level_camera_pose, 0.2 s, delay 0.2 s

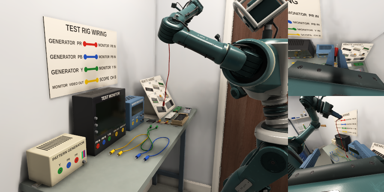R 381 -39 1290, -83 7 -56, -56 0 83, 110. L 116 -114 1169, -64 58 50, 61 -1 79, 11. Base. Camera 427, 0 19 98, 100 -1 0
R595490572417507444444500583110 L529471542436558550561499579011 B500500500

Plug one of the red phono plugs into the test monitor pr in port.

L529471542436558550561499579000
